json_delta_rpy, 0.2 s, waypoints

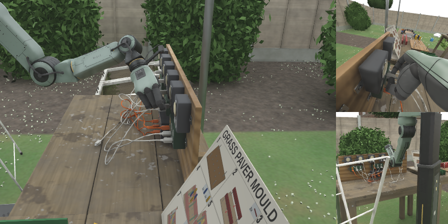R 524 -595 214, 34 -35 -87, -62 -78 8, 2, tips 24 40 128, 24 69 131, 8 54 75, -14 52 67. Base. Camera -85 -1376 613, 58 72 -38, 79 -62 3

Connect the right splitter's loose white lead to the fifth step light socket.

{"arm": {"position": {"x": 4.3, "y": -3.4, "z": -0.1}, "grip": 0.00, "thumb": {"thumb_x": 4.4, "thumb_y": 25.0, "thumb_z": -15.2}, "index": {"index_x": 5.3, "index_y": -22.8, "index_z": -15.7}, "middle": {"middle_x": 0.0, "middle_y": -0.7, "middle_z": -0.2}, "ring": {"ring_x": 0.0, "ring_y": 0.0, "ring_z": 0.1}}, "base": {"forward": -0.2, "left": 0.0, "turn_left": 0.0}}
